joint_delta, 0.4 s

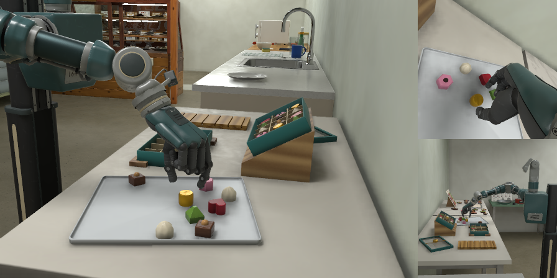R joints 110 57 -122 90 -103 44 -138, 641 -294 57, 0 1 -100, 100 0 0, 27, tips 15 18 125, 15 76 126, 6 43 75, -10 41 66, -21 40 59. Torso joints 636. Base. Camera 992 -927 352, -42 86 -29, 90 44 3

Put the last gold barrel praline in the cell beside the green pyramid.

R487497496501479492519491t501507500i500494500m500500500r500500500l500500500
